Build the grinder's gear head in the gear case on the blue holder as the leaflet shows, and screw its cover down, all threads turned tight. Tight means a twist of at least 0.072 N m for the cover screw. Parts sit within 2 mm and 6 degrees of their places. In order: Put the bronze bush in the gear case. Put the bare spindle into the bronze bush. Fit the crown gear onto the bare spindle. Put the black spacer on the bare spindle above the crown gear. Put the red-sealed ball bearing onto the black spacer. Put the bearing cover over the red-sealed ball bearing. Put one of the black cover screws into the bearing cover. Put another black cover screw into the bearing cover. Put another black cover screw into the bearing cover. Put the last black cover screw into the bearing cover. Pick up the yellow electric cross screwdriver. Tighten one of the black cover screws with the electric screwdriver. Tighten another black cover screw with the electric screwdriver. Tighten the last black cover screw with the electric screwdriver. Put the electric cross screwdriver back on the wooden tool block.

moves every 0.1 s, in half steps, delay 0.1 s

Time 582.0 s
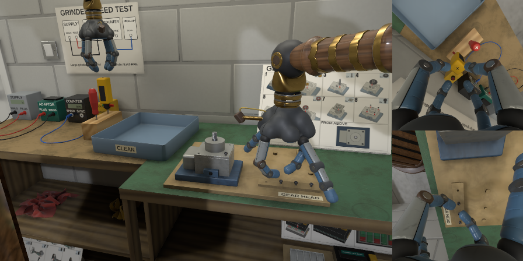C518 R552585411500600500589500545019t500481663i646500657m500519663r354500657e591493316 L401529544500600500475500403052t500536679i536500679m500465678r465500679e345449455

R500532500
R500524500
R501512497
hold
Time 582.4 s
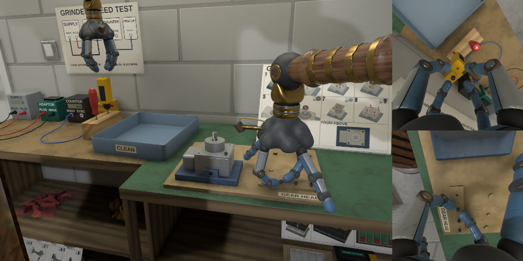C518 R552592411500600500589500545018t500481663i646500657m500519662r354500657e588495317 L401529544500600500475500403052t500536679i536500679m500465678r465500679e345449455

hold
Rt500502500m500498500
Rt500505500m500496500
hold
Rt500504501m500496501
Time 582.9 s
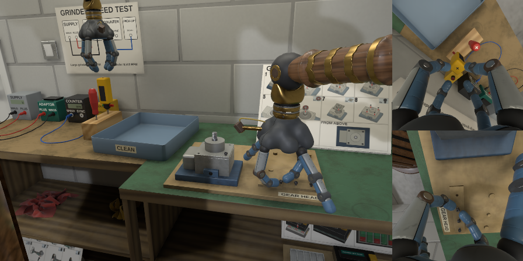C518 R552592411500600500589500545015t500483662i646500657m500517662r354500657e588495316 L401529544500600500475500403052t500536679i536500679m500465678r465500679e345449455

Rt500504501m500496501
Rt500504501m500496501
Rt500500499m500500499
Rt500499499i498500502m500500499r502500502
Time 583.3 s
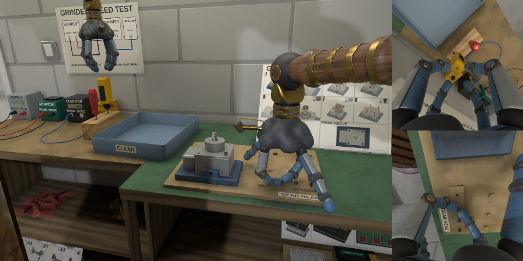C518 R552591411500600500589500545006t500488663i646500657m500513663r354500657e588495316 L401529544500600500475500403052t500536679i536500679m500465678r465500679e345449455

Ri497500503r503500503
Rr504500503
Rr502500501
hold
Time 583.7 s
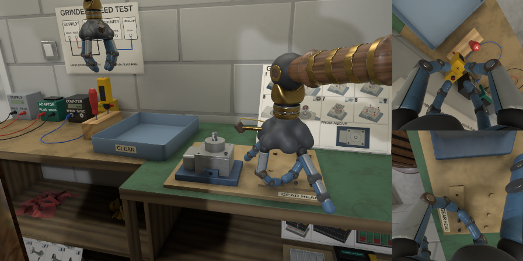C518 R552592411500600500589500545006t500487662i644500659m500513662r356500660e588495316 L401529544500600500475500403052t500536679i536500679m500465678r465500679e346449455

Rr500500501
hold
hold
R499490498
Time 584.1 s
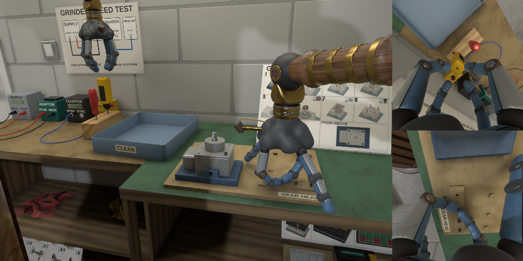C518 R552592411500600500589500545007t500487662i643500660m500513662r357500660e588495316 L401529544500600500475500403052t500536679i536500679m500465678r465500679e345449455

R499480498
R501468497e511486507
R497456499e515482509
R487438506500498500500e513482518
